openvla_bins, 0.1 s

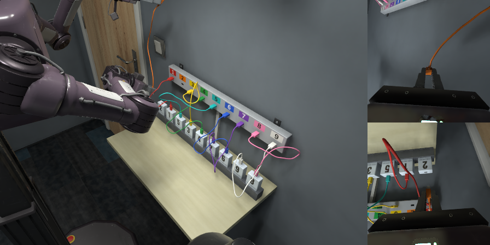R -141 -147 1142, 64 14 76, -62 -50 61, 11. L -93 -439 931, 97 15 20, -10 -51 86, 15. Base. Camera 796, 0 -77 -63

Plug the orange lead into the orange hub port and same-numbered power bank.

135 131 136 132 131 124 0 114 127 142 138 134 137 1 128 128 128
